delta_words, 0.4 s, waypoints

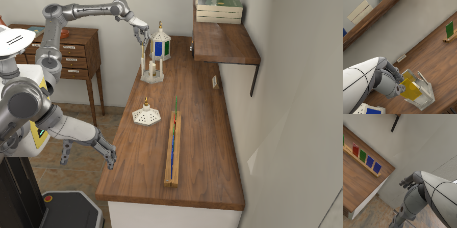R -201 524 526, 0 100 0, 100 0 4, 104, tips 9 -10 133, 25 112 135, 7 113 135, -11 113 131. L -142 580 1528, 9 100 2, -99 9 12, 0, tips 17 -43 134, 26 -58 135, 7 -56 135, -11 -46 60. Base. Camera 1703, 2 58 82, 100 -4 0

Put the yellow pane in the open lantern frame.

R right 0 tipaway 0 L down 66 away 1 tipaway 0t500485494i498506498m498508495r500500500 B500500500
